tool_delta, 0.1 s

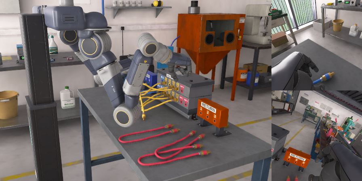R 187 278 1054, 24 91 35, 90 -34 28, 20, tips 15 23 125, 15 71 126, 6 43 74, -10 40 66, -21 40 59. L -127 529 1838, 2 86 50, 100 0 -4, 20, tips 15 -23 124, 15 -71 125, 7 -43 74, -10 -41 66, -21 -39 60. Base. Camera 1445, 0 31 95, 100 0 0

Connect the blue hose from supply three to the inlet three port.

R500500500t499501500i500500500m500500500r500500499l500500500 L500499503500500500501t500500500i500500500m500500500r500500500l500500500 B500500500
